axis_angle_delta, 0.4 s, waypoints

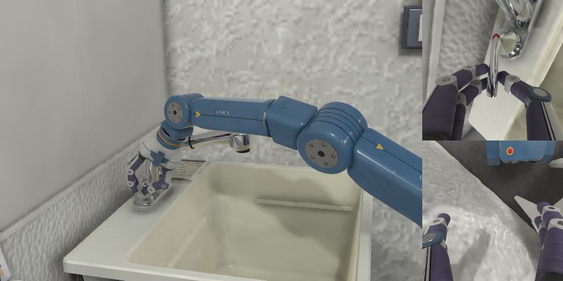R 432 -225 863, -3 0 -100, 0 100 0, 126, tips 0 -75 146, 12 74 147, -12 74 147. L 713 606 950, 51 30 -81, -41 -74 -53, 9, tips 0 16 146, 12 -14 147, -12 -6 147. Camera -365 984 1392, 85 -44 -29, -47 -88 -3

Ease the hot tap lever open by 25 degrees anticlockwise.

right position: 0.0 0.0 0.0; rotation: -0.28 -0.96 0.03 0.1
left position: -0.2 -0.7 0.0; rotation: -0.48 -0.08 0.88 6.9; gripper: 0.0; thumb: 0.0 -0.9 -0.3; index: 0.0 0.7 -0.2; middle: 0.0 0.6 -0.2
